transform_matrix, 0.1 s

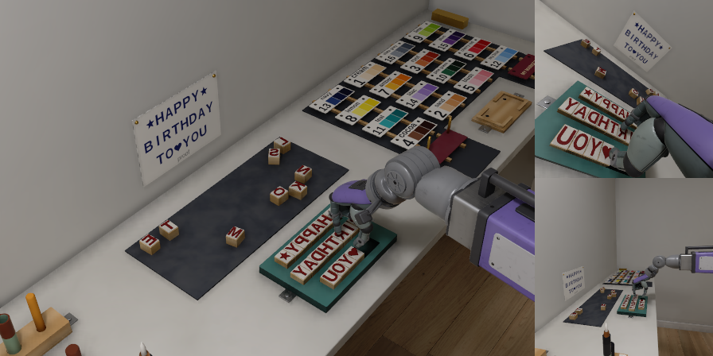R 671 -20 861, 0 0 -100, 100 -5 0, 15, tips 15 21 122, 16 71 123, 7 32 74, -8 28 68, -17 31 59. Base. Camera 82 682 1743, 58 -51 -64, -67 -74 -2
matrix: 0.046 0.999 -0.005 0.671 0.999 -0.046 0.002 -0.020 0.002 -0.005 -1.000 0.861; gripper: 0.015; thumb: 0.015 0.021 0.122; index: 0.016 0.071 0.123; middle: 0.007 0.032 0.074; ring: -0.008 0.028 0.068; little: -0.017 0.031 0.059
base: 0.000 0.000 0.000

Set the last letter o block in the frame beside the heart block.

matrix: 0.329 0.944 -0.001 0.711 0.944 -0.329 0.002 -0.023 0.001 -0.001 -1.000 0.863; gripper: 0.017; thumb: 0.015 0.021 0.121; index: 0.015 0.072 0.123; middle: 0.007 0.035 0.083; ring: -0.009 0.030 0.074; little: -0.017 0.031 0.067
